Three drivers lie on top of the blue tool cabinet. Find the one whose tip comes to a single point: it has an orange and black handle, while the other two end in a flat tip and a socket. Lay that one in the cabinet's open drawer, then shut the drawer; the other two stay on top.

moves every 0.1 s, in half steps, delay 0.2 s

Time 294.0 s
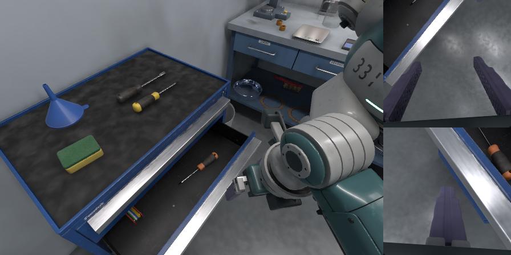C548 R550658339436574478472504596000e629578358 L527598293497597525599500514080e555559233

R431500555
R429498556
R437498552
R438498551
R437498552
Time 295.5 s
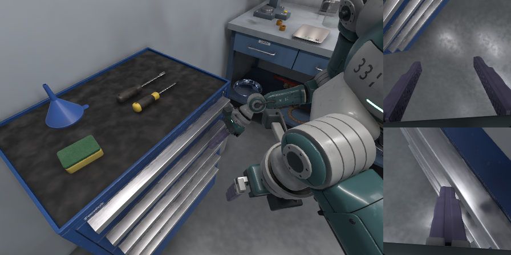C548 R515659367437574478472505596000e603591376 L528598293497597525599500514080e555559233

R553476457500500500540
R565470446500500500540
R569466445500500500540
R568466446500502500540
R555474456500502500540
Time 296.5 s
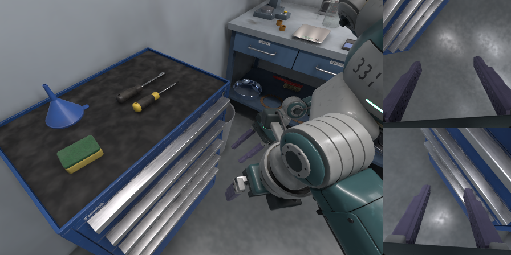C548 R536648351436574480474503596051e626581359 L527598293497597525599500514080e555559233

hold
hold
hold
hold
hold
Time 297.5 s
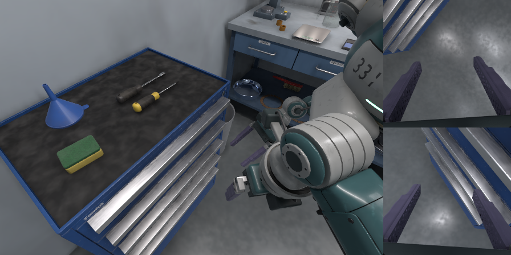C548 R537648350436574479473504596080e626581360 L527598293497597525599500514080e555559233

done
